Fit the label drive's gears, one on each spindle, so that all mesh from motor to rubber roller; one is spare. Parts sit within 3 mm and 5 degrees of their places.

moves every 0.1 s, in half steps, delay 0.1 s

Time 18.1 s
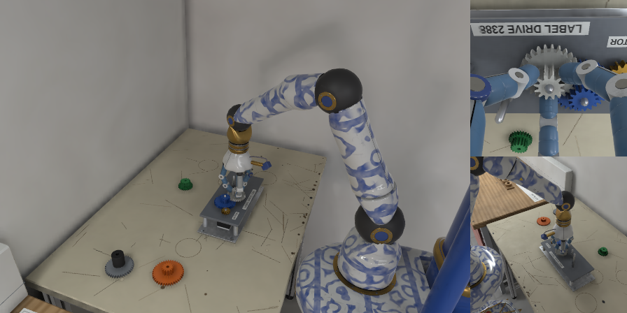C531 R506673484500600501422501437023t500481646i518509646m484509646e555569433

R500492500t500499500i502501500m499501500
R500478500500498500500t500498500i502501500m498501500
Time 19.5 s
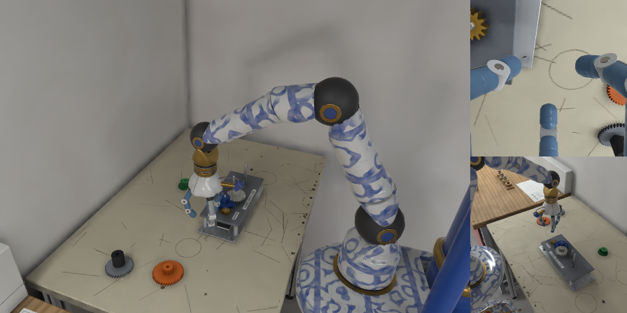C531 R483672449500600501437501422054t500465647i530517646m470517647e551570422

R444530415500488500500
R445530416500486500500
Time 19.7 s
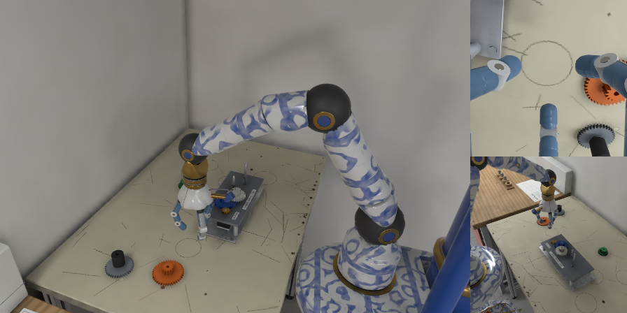C531 R476676438500600501442501419054t500465647i530517646m470517647e544574417

R449528421498488501500
R457522433498490501500
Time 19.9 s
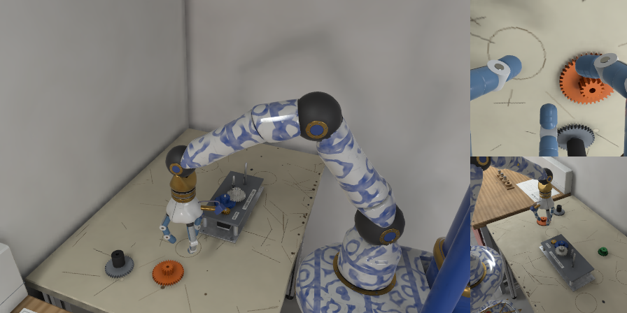C531 R470679429501600501446501416054t500465647i530517646m470517647e540577415

R463518445498490501500
R473514458
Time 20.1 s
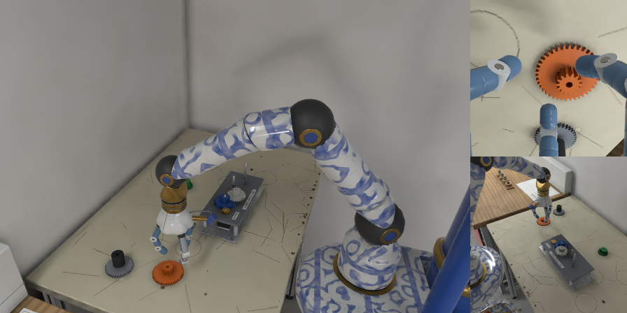C531 R467681424501600501448501415054t500465647i530517646m470517647e538579413

R483510473500496503500
R492504486
